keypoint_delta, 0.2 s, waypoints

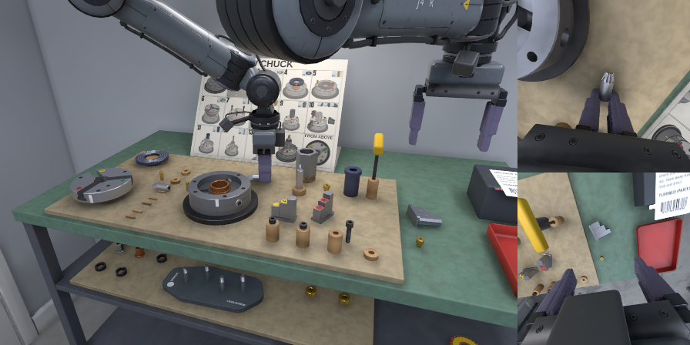R 310 196 528, 0 100 0, 94 0 -34, 94. L 8 354 729, 0 100 0, 6 0 100, 17. Base. Camera 382, -1 43 90, 100 2 0

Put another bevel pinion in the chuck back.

L500500500499500483501500517 B500500500
